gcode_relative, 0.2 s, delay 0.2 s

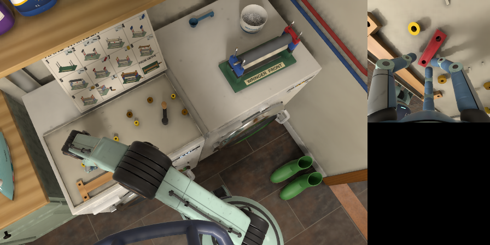R 447 294 35, 0 0 -100, 46 -89 0, 27, tips 0 -37 147, 12 7 147, -12 7 147. Base. Camera 126 104 1125, 25 -15 -96, -51 -86 0

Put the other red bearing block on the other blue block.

G91 G1 X0.1 Y0.0 Z-1.1 A0.0 B0.0 C0.0 S27.3
